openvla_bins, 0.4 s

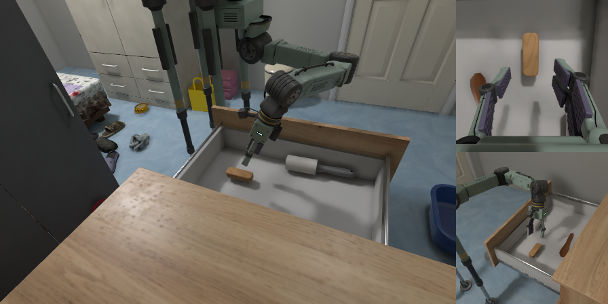R 71 7 788, -27 67 69, 42 -56 71, 62. Camera 1223, -10 -76 -64

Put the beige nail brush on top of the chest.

128 136 131 130 127 129 132
